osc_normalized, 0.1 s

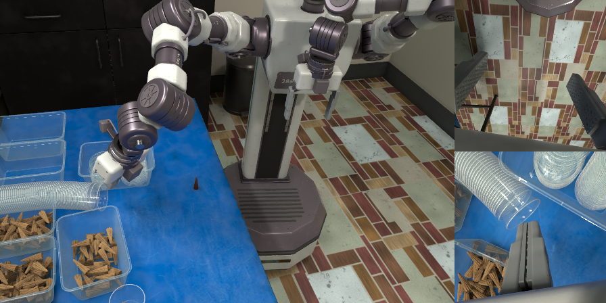R 506 -544 74, -20 -36 -91, -77 63 -7, 0. L 307 -38 138, 0 0 -100, 0 100 0, 104. Camera 1132 -381 723, -75 12 -65, 9 99 8

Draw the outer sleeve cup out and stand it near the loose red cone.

[-0.001, -0.011, -0.003, 0.032, -0.030, -0.102, 0.99, 0.000, 0.000, 0.000, 0.000, 0.000, 0.000, -1.00]
